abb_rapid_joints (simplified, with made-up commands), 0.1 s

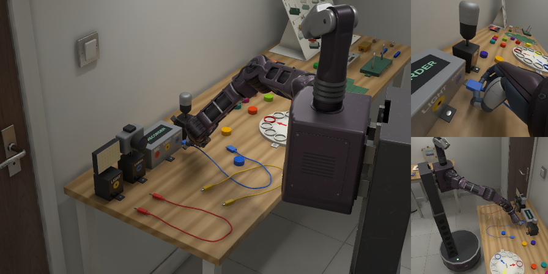R joints 76 52 -127 72 -139 59 -9, 518 -476 38, 47 -12 -87, -24 -97 0, 4, tips 16 25 91, 15 54 92, 5 29 63, -8 35 48, -17 32 45. Torso joints 735. Base. Camera -42 1155 1128, 25 -82 -52, -95 -30 2
MoveAbsJ [76.4,51.5,-126.9,71.5,-138.6,59.3,-8.7], v10, fine, tool0;
g_MoveTo 3.6;
Set_thumb [15.5,25.2,91.0];
Set_index [15.0,53.7,92.3];
Set_middle [5.1,29.1,63.4];
Set_ring [-7.9,34.7,47.7];
Set_little [-16.7,32.1,45.1];
Set_torso [735.1];
Set_base [0.0,0.0,0.0];

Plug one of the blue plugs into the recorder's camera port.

MoveAbsJ [75.9,50.4,-126.4,68.4,-137.4,57.6,-10.4], v150, fine, tool0;
g_MoveTo 0.0;
Set_thumb [18.4,52.1,71.6];
Set_index [21.7,24.6,67.3];
Set_middle [5.1,29.4,62.9];
Set_ring [-8.1,34.8,47.3];
Set_little [-16.1,32.1,45.5];
